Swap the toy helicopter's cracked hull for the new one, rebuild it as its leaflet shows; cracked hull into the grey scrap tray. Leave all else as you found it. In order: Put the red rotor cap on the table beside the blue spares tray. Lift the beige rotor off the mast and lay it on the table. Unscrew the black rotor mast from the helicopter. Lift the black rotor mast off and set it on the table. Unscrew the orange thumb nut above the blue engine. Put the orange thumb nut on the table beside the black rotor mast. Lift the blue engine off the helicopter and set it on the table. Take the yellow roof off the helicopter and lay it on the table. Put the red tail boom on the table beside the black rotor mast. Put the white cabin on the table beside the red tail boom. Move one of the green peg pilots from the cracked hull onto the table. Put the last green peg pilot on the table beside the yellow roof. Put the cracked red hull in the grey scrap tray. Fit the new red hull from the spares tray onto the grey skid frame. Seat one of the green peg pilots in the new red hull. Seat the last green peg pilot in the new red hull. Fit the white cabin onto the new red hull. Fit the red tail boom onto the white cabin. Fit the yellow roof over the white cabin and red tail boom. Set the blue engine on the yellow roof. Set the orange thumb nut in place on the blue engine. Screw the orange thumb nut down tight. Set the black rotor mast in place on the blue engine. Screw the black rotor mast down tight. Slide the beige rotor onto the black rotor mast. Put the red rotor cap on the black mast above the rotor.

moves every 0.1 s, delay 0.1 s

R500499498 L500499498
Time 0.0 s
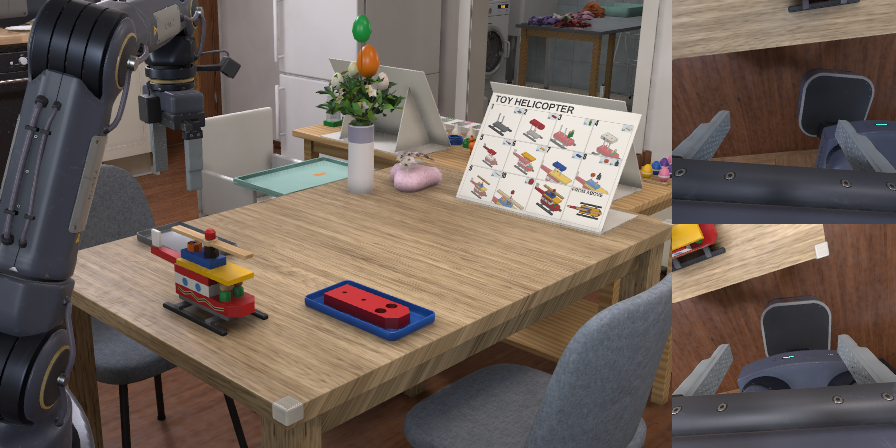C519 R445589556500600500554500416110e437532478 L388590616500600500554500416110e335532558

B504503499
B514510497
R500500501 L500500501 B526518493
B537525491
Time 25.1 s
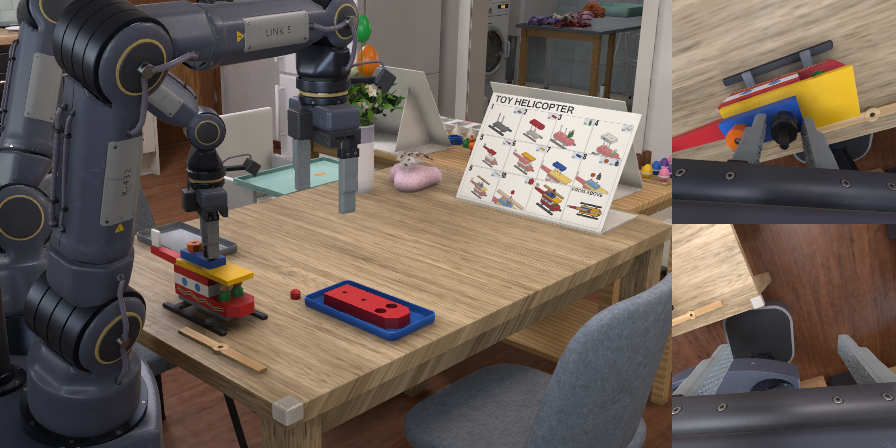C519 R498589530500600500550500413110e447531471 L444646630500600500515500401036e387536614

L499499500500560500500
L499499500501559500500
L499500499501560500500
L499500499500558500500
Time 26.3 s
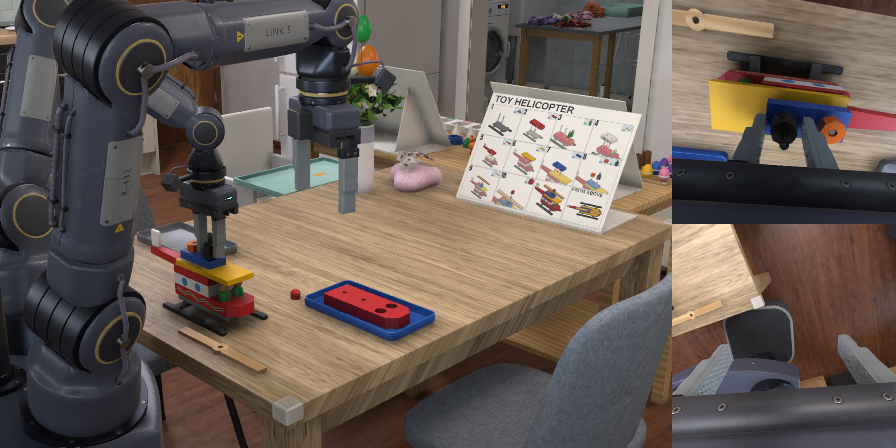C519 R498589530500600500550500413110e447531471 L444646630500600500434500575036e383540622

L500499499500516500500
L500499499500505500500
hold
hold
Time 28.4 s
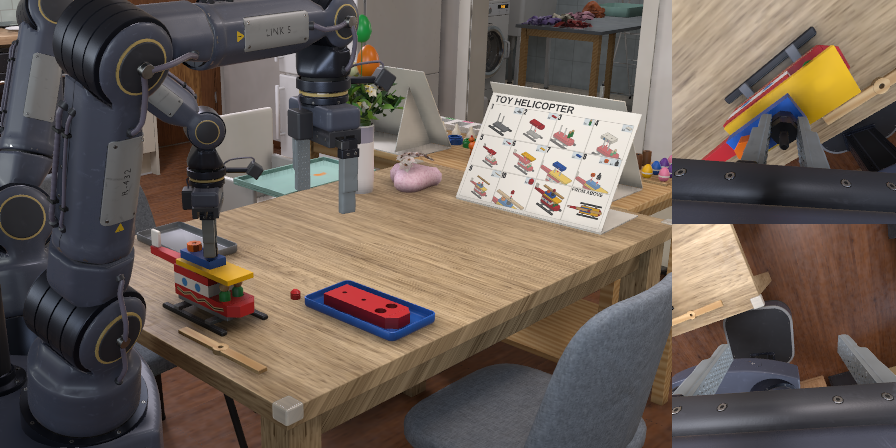C519 R498589530500600500550500413110e447531471 L444645630500600500517500401025e387536614

L499500499500442500500
L499500499500440500500
L499500499500441500500
L499500499500442500500
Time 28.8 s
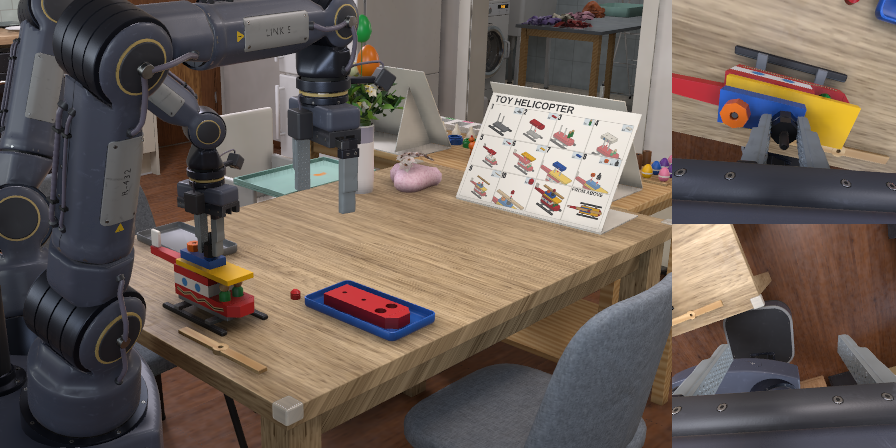C519 R498589530500600500550500413110e447531471 L444645630500600500587500451025e389535611

L499500499500441500500
L499500499500441500500
L499500499500441500500
L499500499500441500500
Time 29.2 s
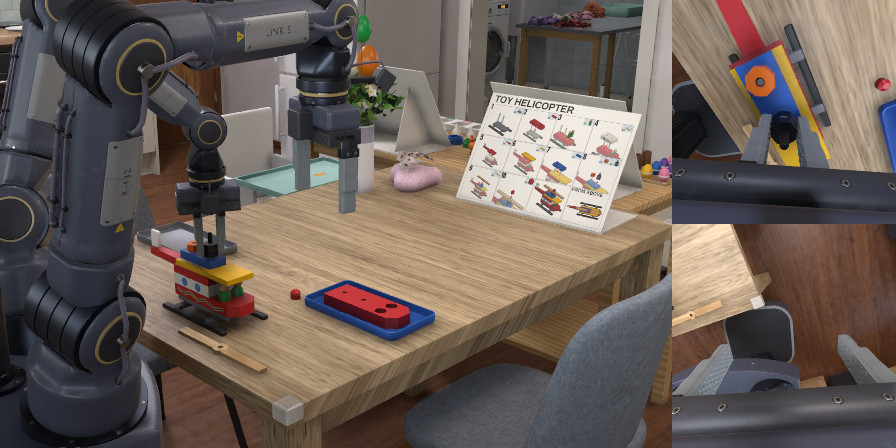C519 R498589530500600500550500413110e447531471 L444645630500600500589500546025e392533606

L499500499500440500500
L499500499500441500500
L499500499500439500500
L499500499500441500500
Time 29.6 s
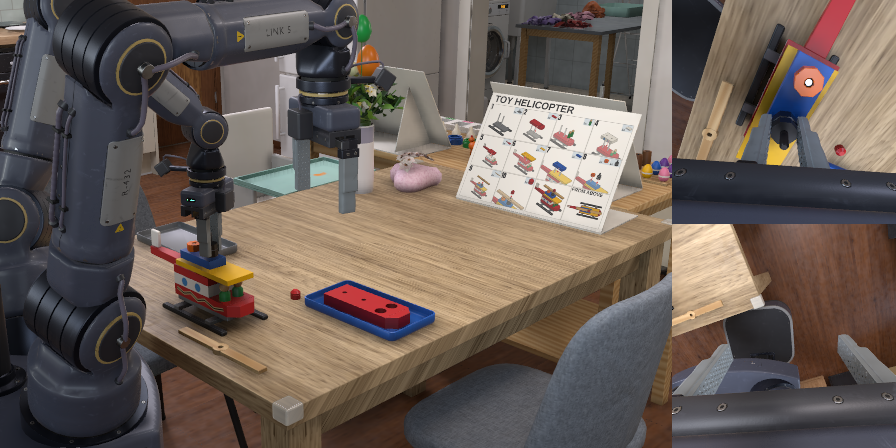C519 R498589530500600500550500413110e447531471 L444645630500600500518500598025e395532602

L499500499500446500511
L499500499500463500500e511500487
L499500499500484500500
hold
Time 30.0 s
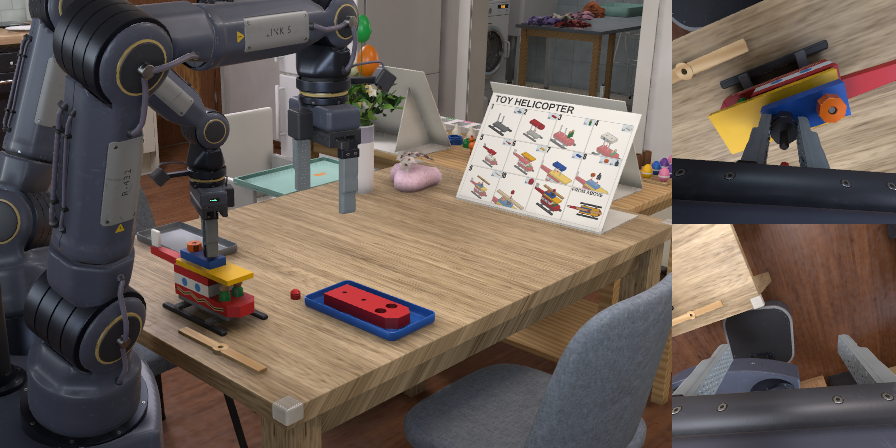C519 R498589530500600500550500413110e447531471 L444645630500600500464500593030e399532597

hold
hold
hold
hold
L500499500500525499500
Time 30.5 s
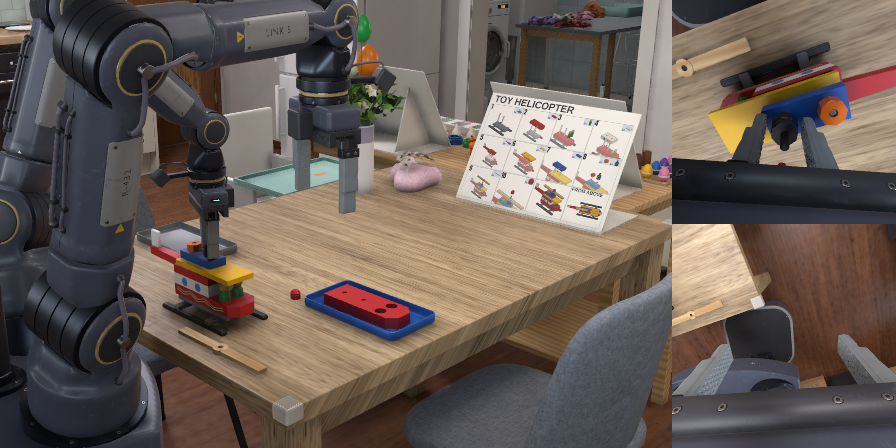C519 R498589530500600500550500413110e447531471 L444645630500600500463500593036e399532597

L500499500500549499500
L499500500500559500500
L499500500500560500500
L499499500500560500500
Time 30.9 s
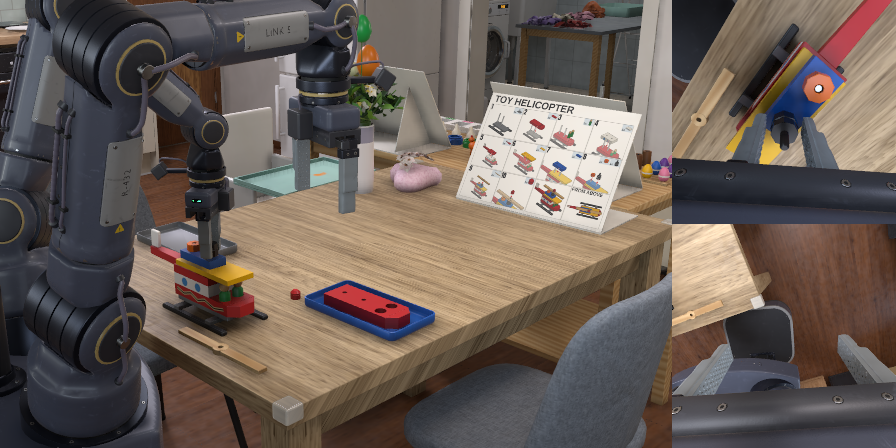C519 R498589530500600500550500413110e447531471 L445645630500600500531500595036e396533601

L499499499500560500500
L499499499500560500500
L499499500500558500500
L499499500500560500500
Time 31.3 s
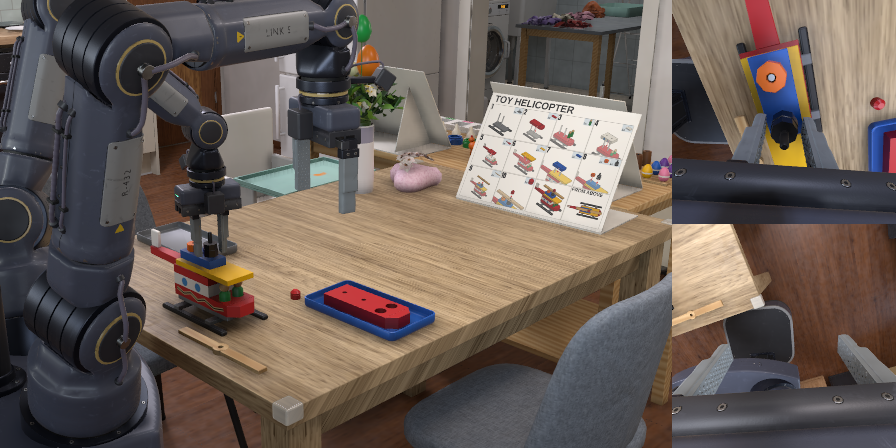C519 R498589530500600500550500413110e447531471 L444645630500600500593500536036e392533606

L499499499500560500500
L499500499500559500500
L500500499500560500500
L500500500500561500500
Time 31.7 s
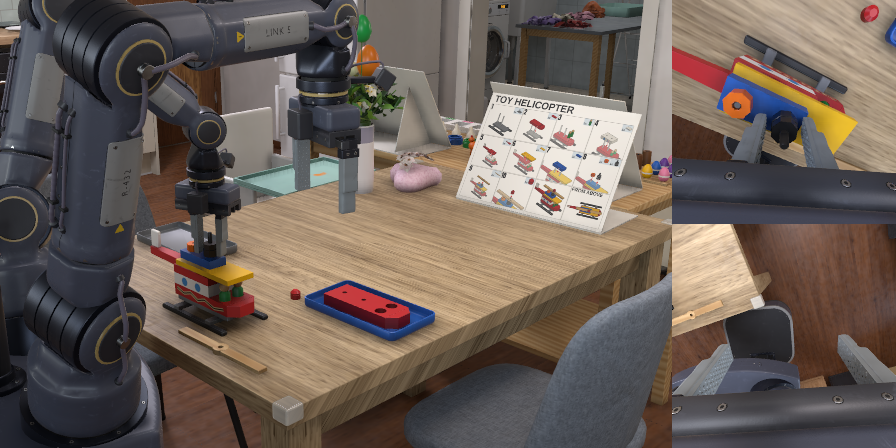C519 R498589530500600500550500413110e447531471 L445645630500600500580500439036e389535610

L499499500500559500500
L499499500500559500500
L499499500500559500500
L499499499500558500500
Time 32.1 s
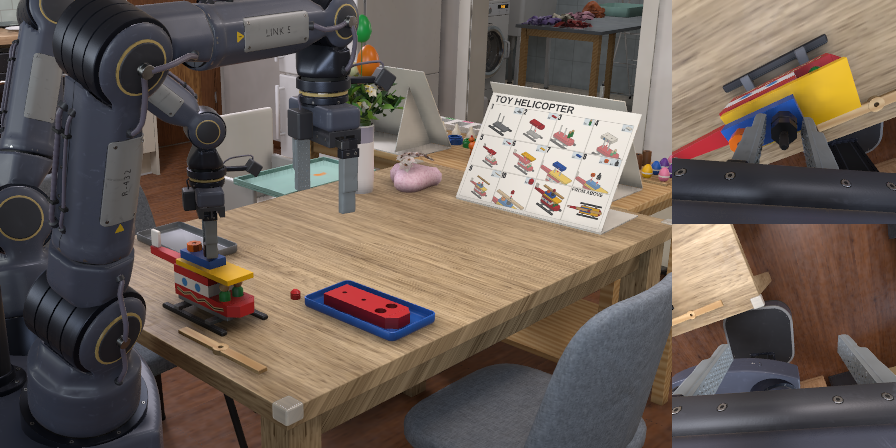C519 R498589530500600500550500413110e447531471 L444645630500600500503500400036e387536613

L499499499500559500500
L499500499500559500500
L500500500500559500500
L499499500500560500500
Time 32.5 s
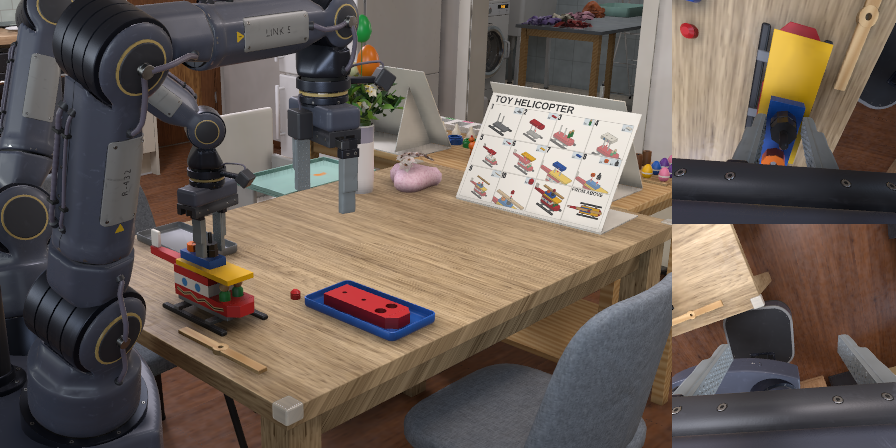C519 R498589530500600500550500413110e447531471 L444645630500600500424500435036e386537616

L499499499500559499500
L499499499500559499500
L500499500500559500500
L500500500501560500500
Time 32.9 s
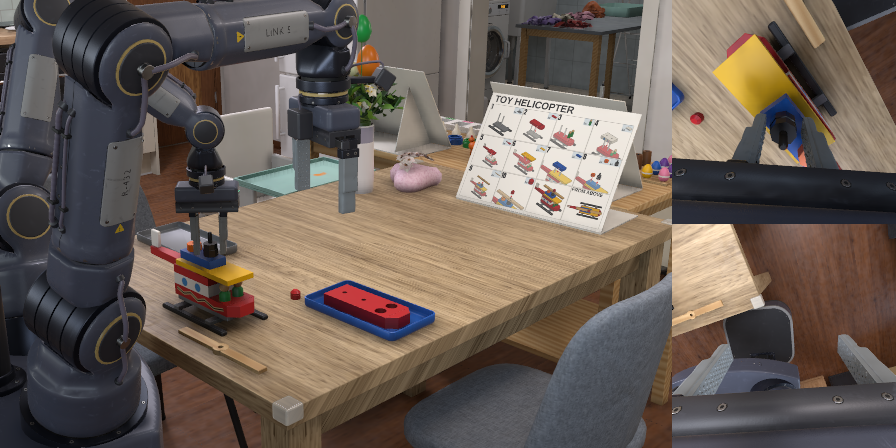C519 R498589530500600500550500413110e447531471 L444645630500600500402500518036e384538619

L499500499500559500500
L499499499500559500500
L500499499500555500479
L499500499500537500500
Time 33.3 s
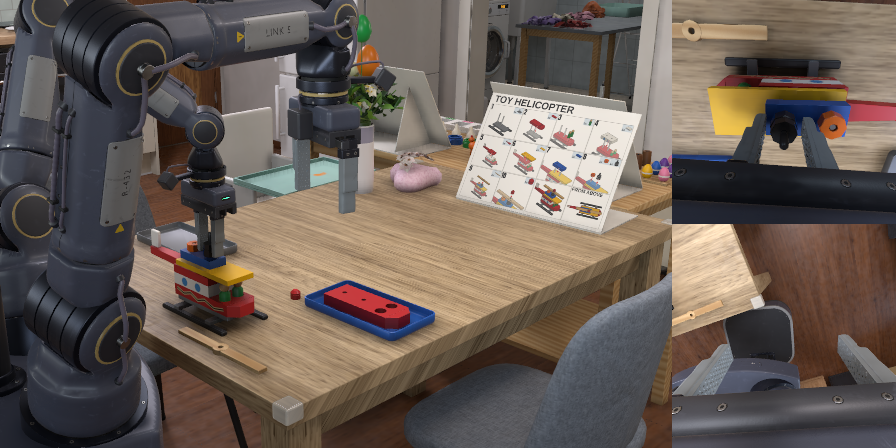C519 R498589530500600500550500413110e447531471 L445645630500600500442500581036e383539621

L499500500500516500500
L499499500500505500500
hold
hold
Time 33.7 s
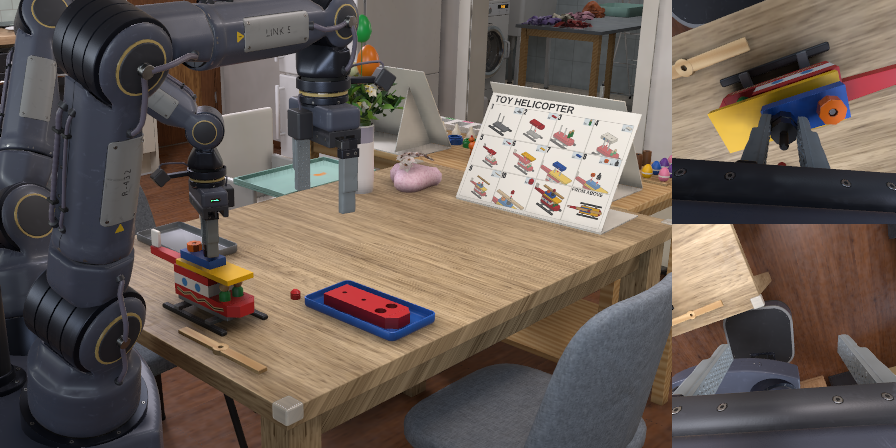C519 R498589530500600500550500413110e447531471 L444645630500600500464500593025e382540622

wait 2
L499499499500475499500
L499499499500450499500
L500499499500441500500
L500499499500441500500
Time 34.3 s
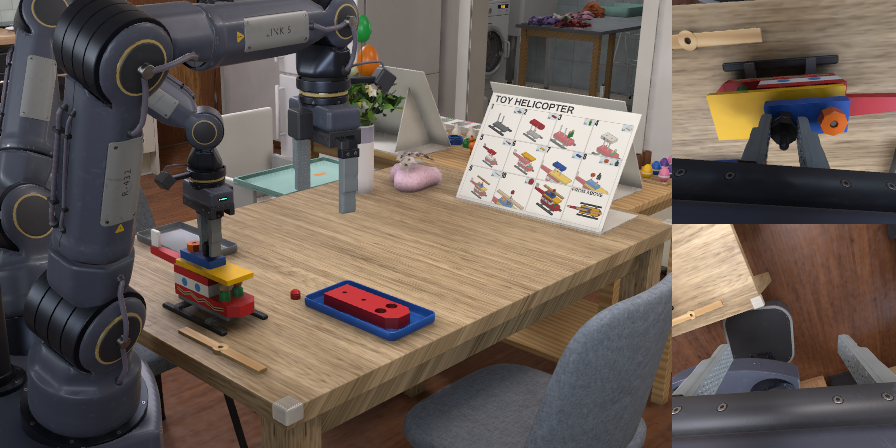C519 R498589530500600500550500413110e447531471 L444645630500600500425500566025e383539620

L499499499500440500500
L499499499500442500500
L499499499500440500500
L499499499500441500500
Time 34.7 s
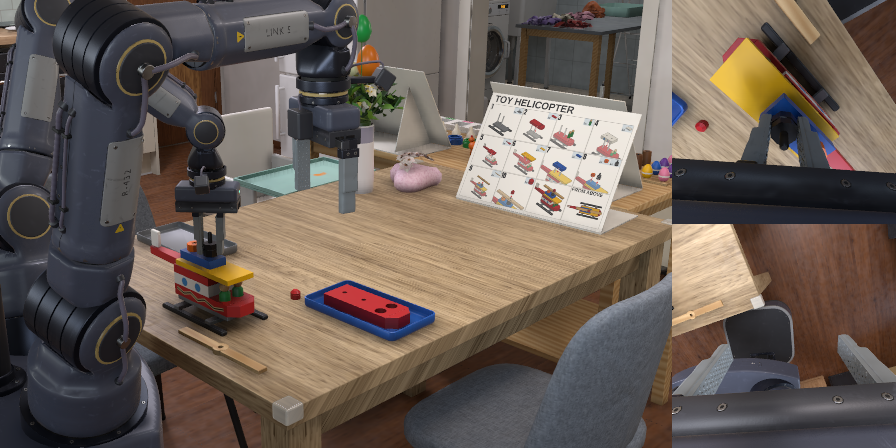C519 R498589530500600500550500413110e447531471 L444645630500600500400500494025e384538618

L499499499500440500500
L499499499500440500500
L499499499500440500500
L499499499500440500500
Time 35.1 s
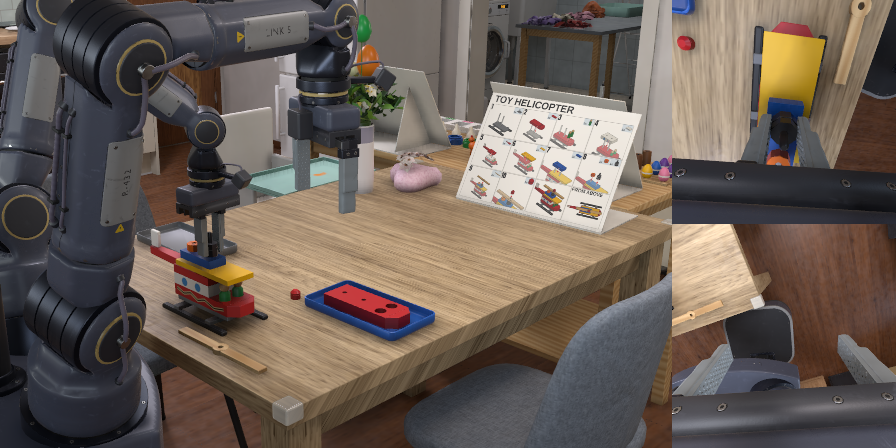C519 R498589530500600500550500413110e447531471 L445645630500600500451500413025e386536615

L499499499500441500500
L499499499500441500500
L499499499500440500500
L499499499500440500500
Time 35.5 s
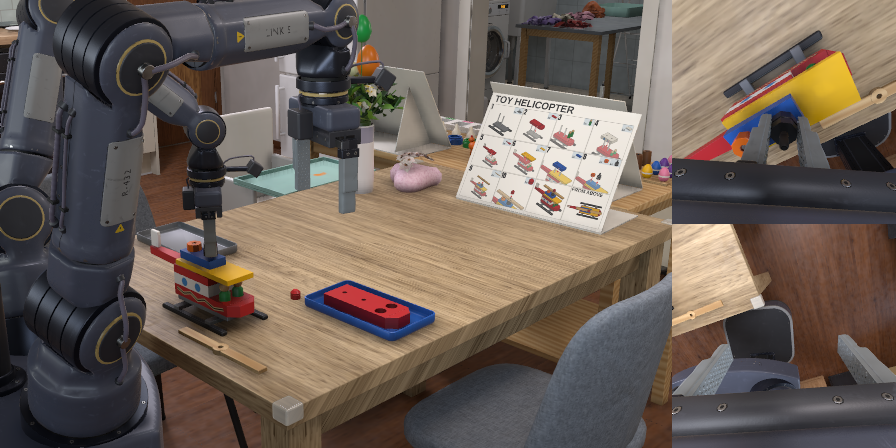C519 R498589530500600500550500413110e447531471 L444645630500600500537500407025e388535612

L499499499500440500500
L499499499500440500500
L499499499500442500500
L499499499500440500500
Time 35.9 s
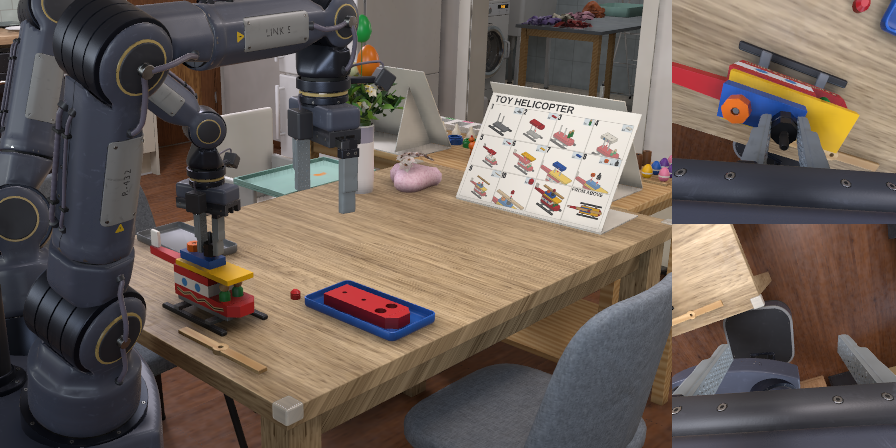C519 R498589530500600500550500413110e447531471 L444645630500600500596500471025e390534609

L499499499500441500500
L499499499500439500500
L499499499500441500500
L500500499500442500500
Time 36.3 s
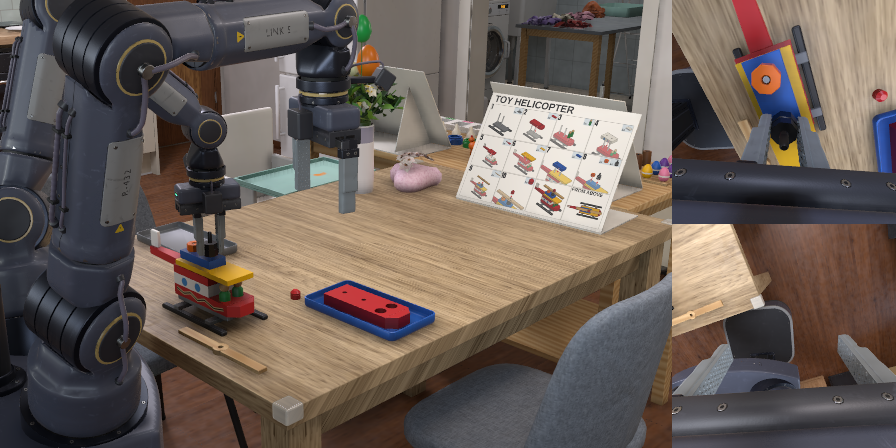C519 R498589530500600500550500413110e447531471 L444645630500600500582500557025e392533605

L500500499500442500500
L500500499500441500500
L500500499500441500500
L500500499500444500511e515499482
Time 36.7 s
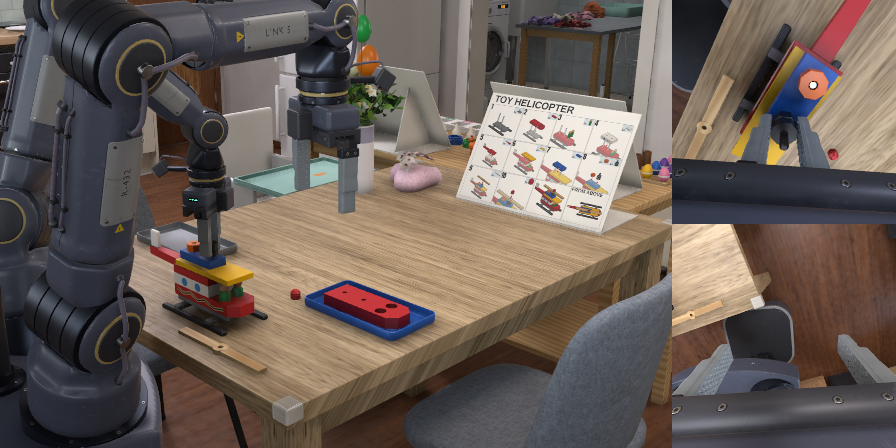C519 R498589530500600500550500413110e447531471 L444645630500600500508500600025e396532600

L500500499500464500500e514499483
L500500499500484500500
hold
hold
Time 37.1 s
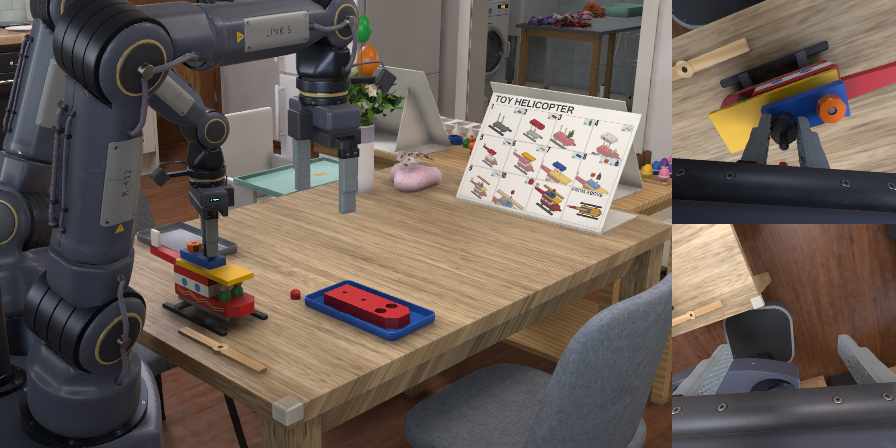C519 R498589530500600500550500413110e447531471 L444645630500600500464500593026e400532596

L499499500500500500500
hold
hold
hold
L499500500500525500500
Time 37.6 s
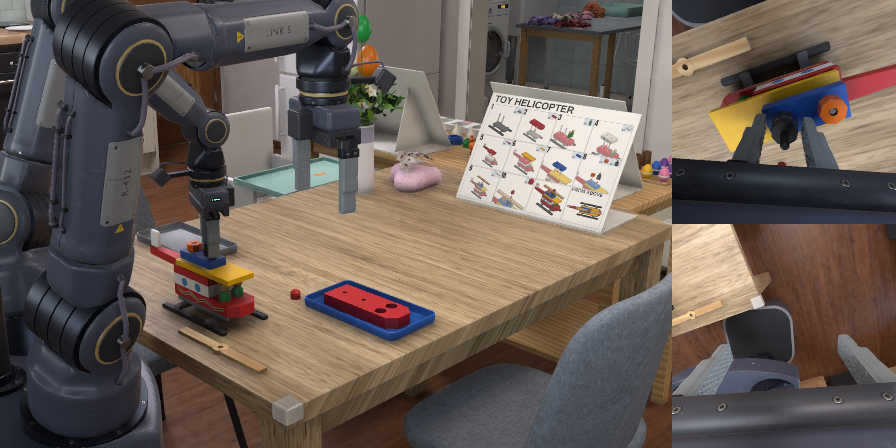C519 R498589530500600500550500413110e447531471 L445645630500600500463500593036e400532595

L499500500500550500500
L499499500500559499500
L499499499500560500500
L499499499500558500500
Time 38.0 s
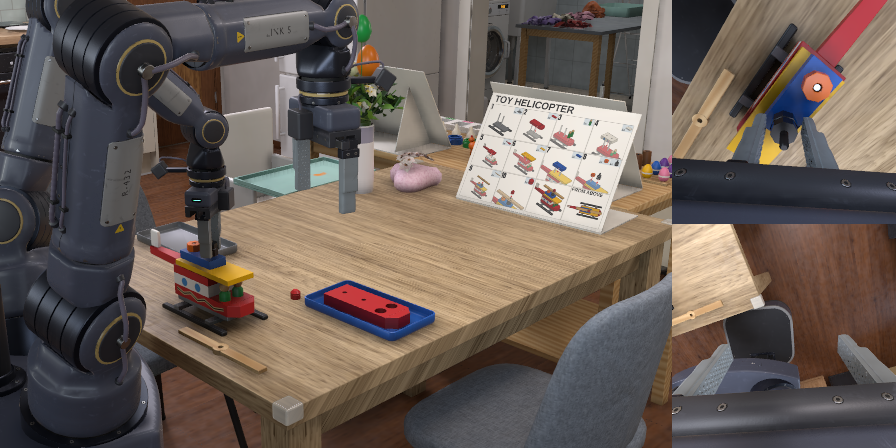C519 R498589530500600500550500413110e447531471 L444645630500600500532500595036e396532600

L499499500500559500500
L499499500500559500500
L499500499500559500500
L499500499500559500500
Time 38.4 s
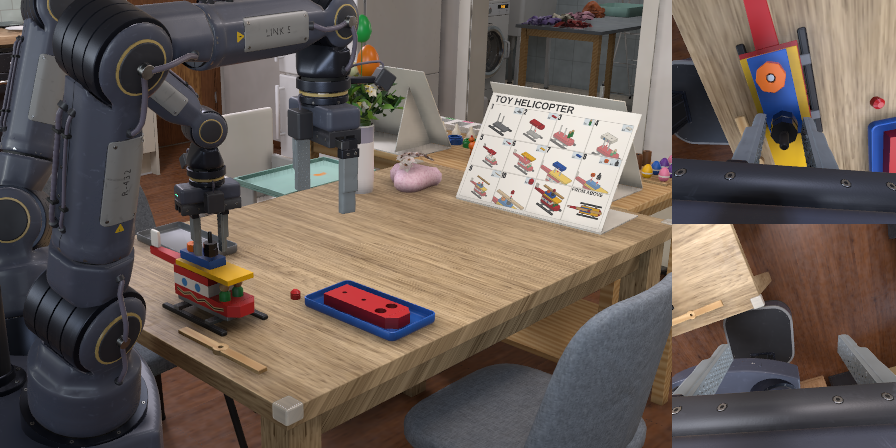C519 R498589530500600500550500413110e447531471 L444645630500600500597500524036e392533606

L499499500500558500500
L500499500500560500500
L500499500500559500500
L499500499500559500500
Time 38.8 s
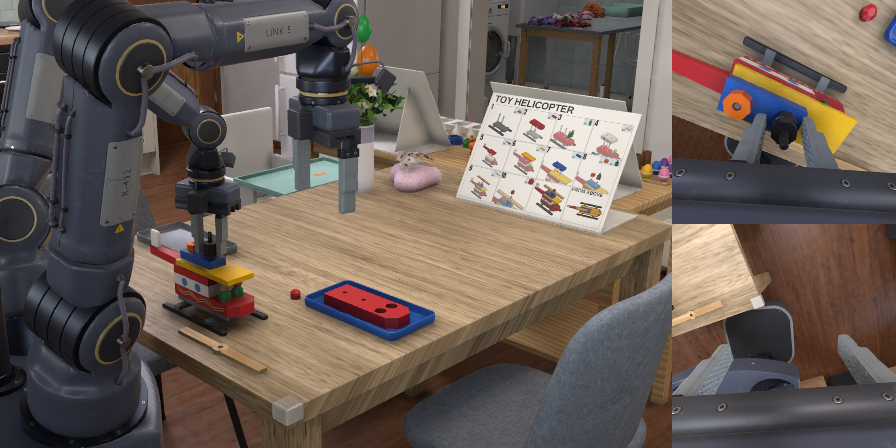C519 R498589530500600500550500413110e447531471 L445645630500600500580500440036e389534610

L499500499500559500500
L499499500500559500500
L499499500500560500500
L499499499500559500500
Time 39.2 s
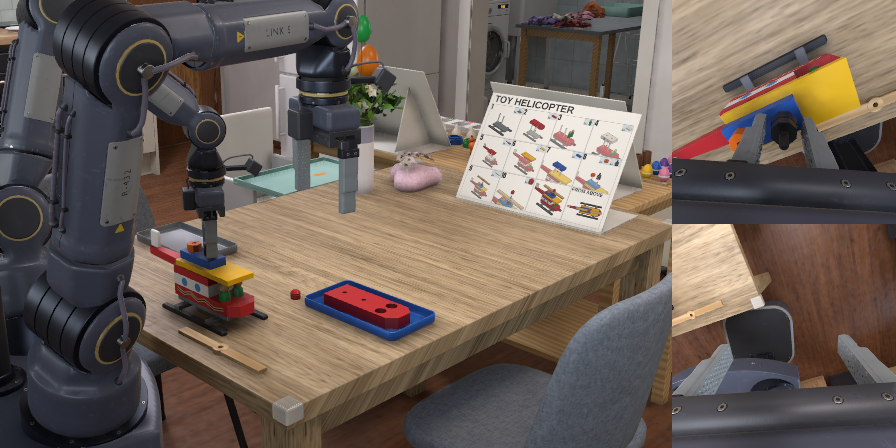C519 R498589530500600500550500413110e447531471 L444645630500600500515500401036e388535612

L500499499500560500500
L500499500501559500500
L499500500501559500500
L499500499500558500500
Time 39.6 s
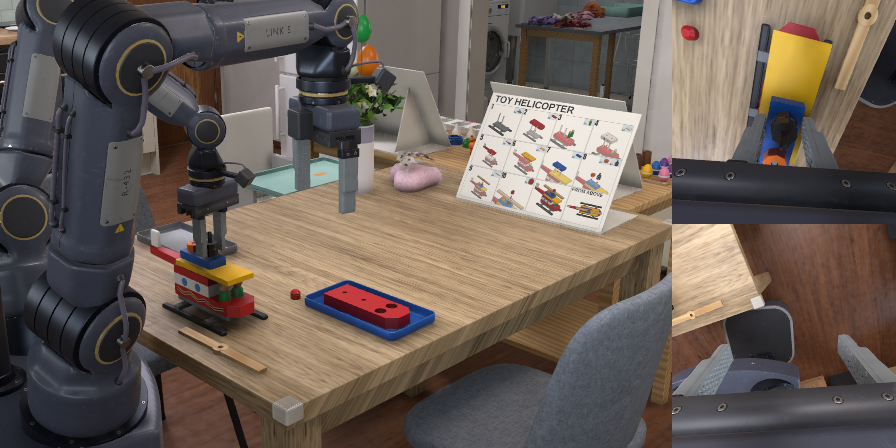C519 R498589530500600500550500413110e447531471 L445645630500600500431500427036e386536615

L499499499500558500500
L499499500500560500500
L499499499500560500500
L500499499500559500500
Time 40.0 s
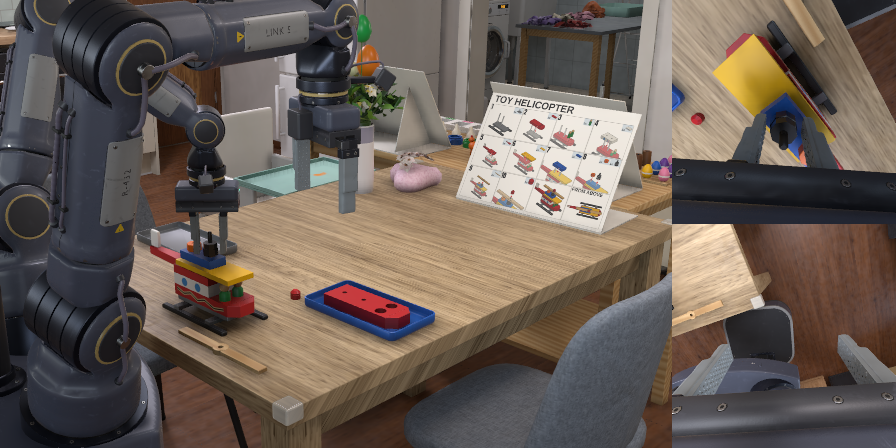C519 R498589530500600500550500413110e447531471 L444645630500600500401500517036e384538618

L499499499500560500500
L499500500500560500500
L499500500500556500479
L500499499500536500500
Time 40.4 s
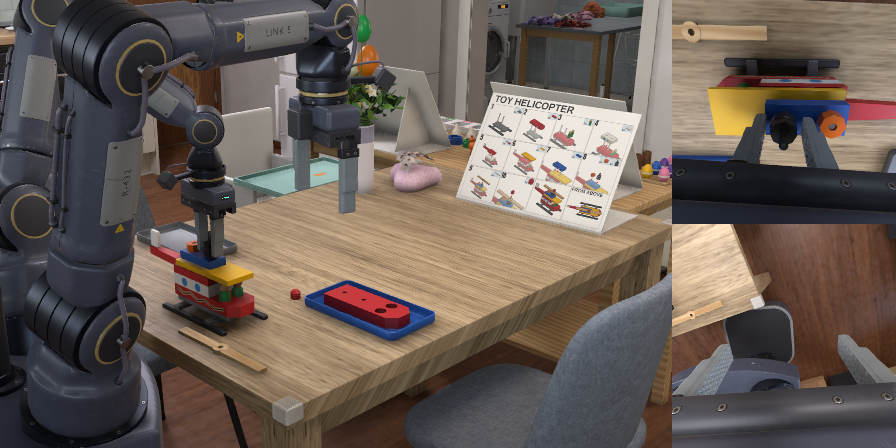C519 R498589530500600500550500413110e447531471 L444645630500600500451500587036e382539621

L500499499500515500500
L499500499500504500500
hold
hold
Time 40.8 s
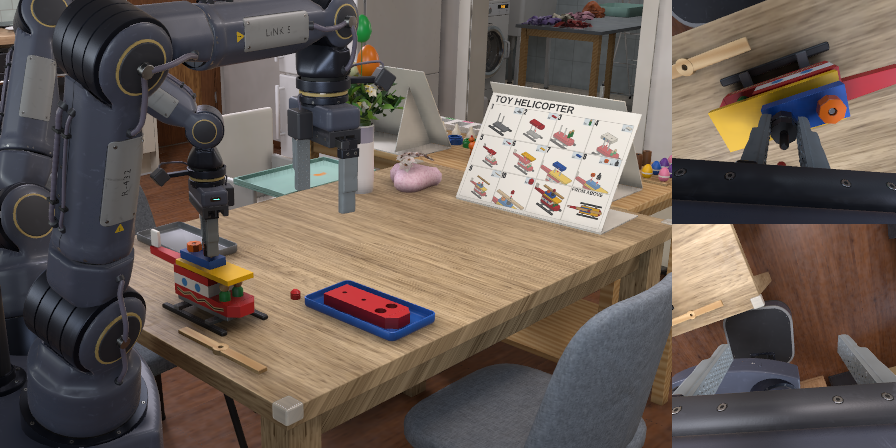C519 R498589530500600500550500413110e447531471 L444645630500600500463500593025e382539621

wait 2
L499500499500477500500
L499500499500454500500
L499500499500444500500
L499500499500444499500
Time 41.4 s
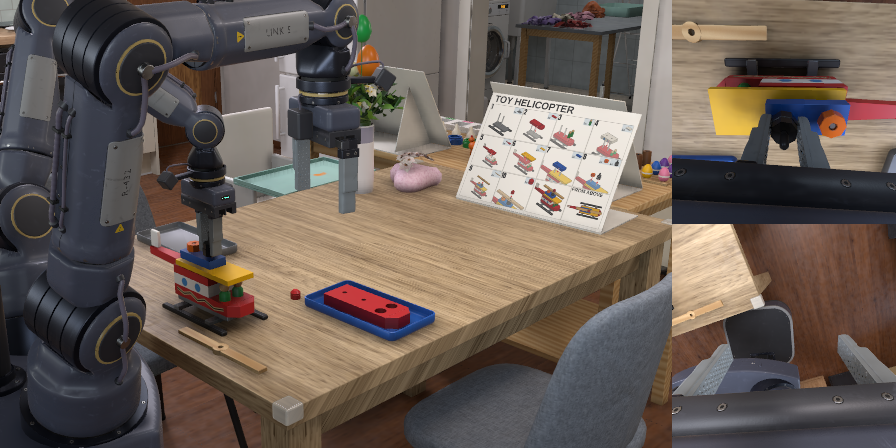C519 R498589530500600500550500413110e447531471 L444645630500600500427500568025e383539620

L499500499500445499500
L499500500500444500500
L499500500500443500500
L499500499500444500500
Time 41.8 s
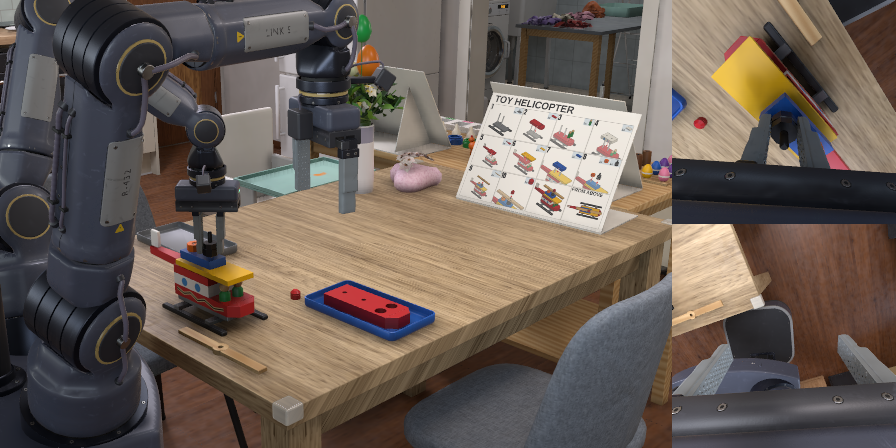C519 R498589530500600500550500413110e447531471 L444645630500600500402500481025e385537617

L499500499500444500500
L499500499500444500500
L499500499500445500500
L499500499500444500500
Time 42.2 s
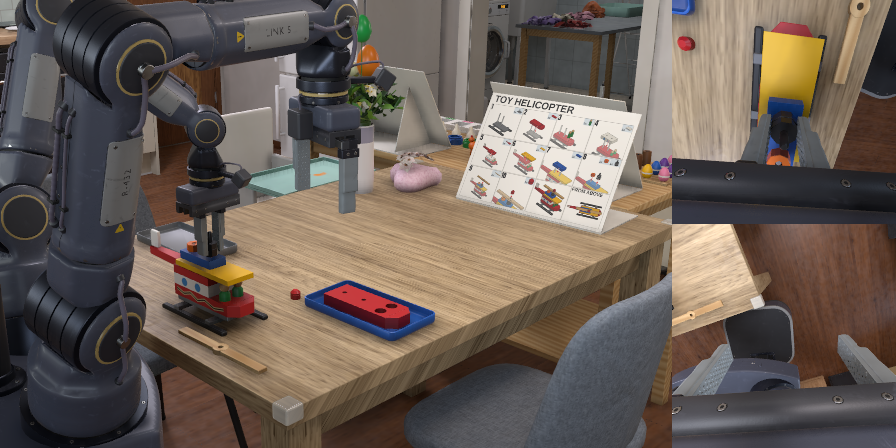C519 R498589530500600500550500413110e447531471 L444645630500600500440500420025e386536615

L499500499500443500500
L499500499500444500500
L499500499500444500500
L499500499500445500500
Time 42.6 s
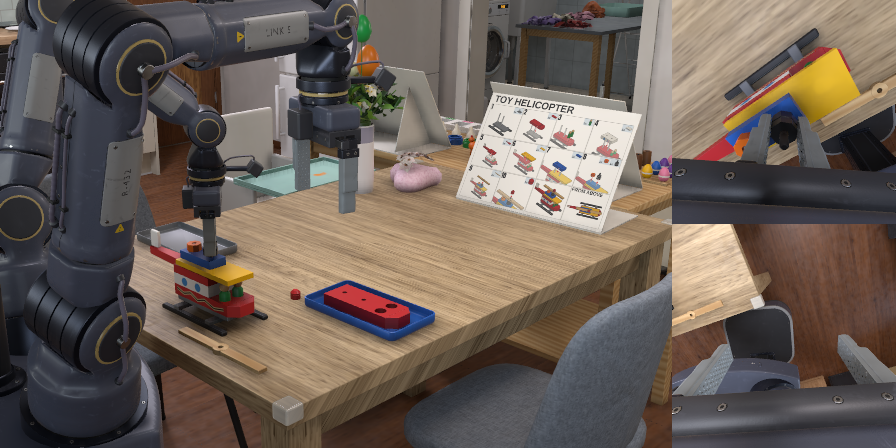C519 R498589530500600500550500413110e447531471 L444645630500600500529500404025e387535612

L499500499500443500500
L499500499500443500500
L499500499500445500500
L499500499500444500500
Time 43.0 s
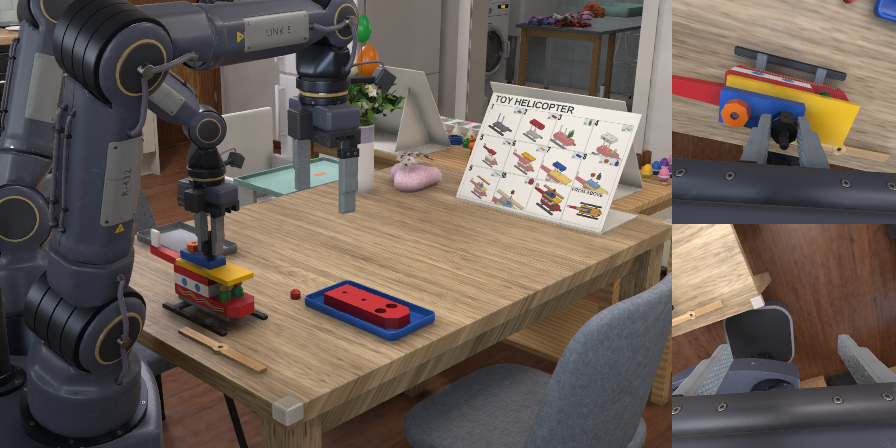C519 R498589530500600500550500413110e447531471 L444645630500600500591500458025e389534609

L499500499500443500500
L499500499500444500500
L499500499500444500500
L499500499500444500500e510498488
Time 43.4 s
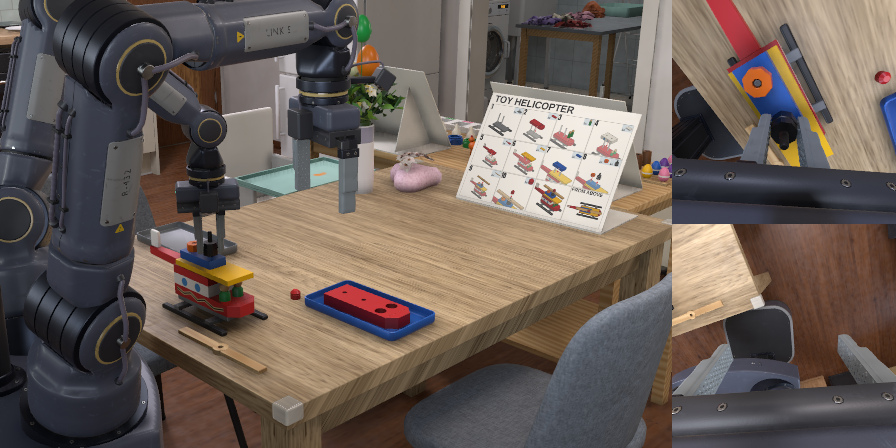C519 R498589530500600500550500413110e447531471 L444645630500600500595500530025e391533607

L499500499500444500500
L499500499500443500500
L499500499500445500500
L499500499500445500500
